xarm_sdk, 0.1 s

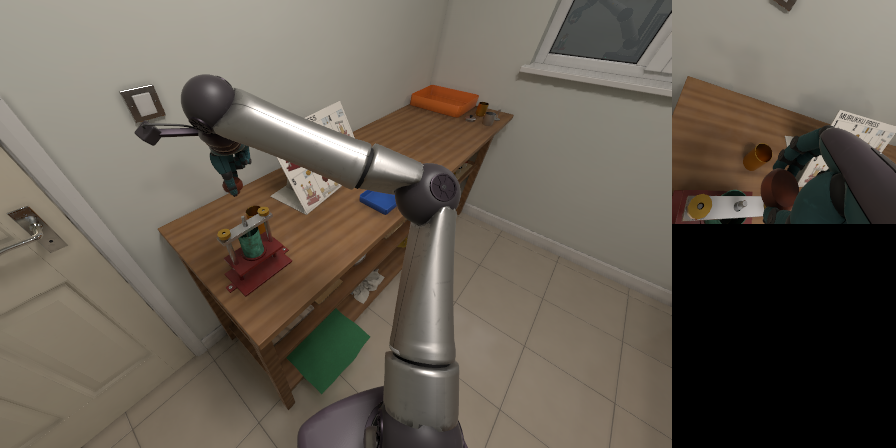R 561 230 307, 0 0 -100, 99 10 0, 34, tips 15 22 124, 25 70 125, 7 71 125, -10 41 57, -22 42 51. Base. Camera 22 133 649, 70 -19 -68, -26 -97 0
arm.set_servo_cartesian([560.9, 230.0, 307.4, 179.8, 0.1, 95.9])
arm.set_gripper_position(300)
arm.move_thumb(14.9, 21.7, 124.0)
arm.move_index(24.8, 70.1, 125.1)
arm.move_middle(6.7, 71.0, 124.9)
arm.move_ring(-10.0, 41.4, 56.9)
arm.move_little(-21.7, 41.5, 51.2)
base.move(0.0, 0.0, 0.0)

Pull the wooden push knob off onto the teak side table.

arm.set_servo_cartesian([560.8, 229.6, 310.0, 179.8, 0.1, 95.9])
arm.set_gripper_position(172)
arm.move_thumb(20.0, 66.3, 104.1)
arm.move_index(20.9, 46.3, 117.1)
arm.move_middle(5.7, 49.4, 116.2)
arm.move_ring(-10.5, 41.8, 56.5)
arm.move_little(-21.2, 41.1, 51.2)
base.move(0.0, 0.2, 0.0)
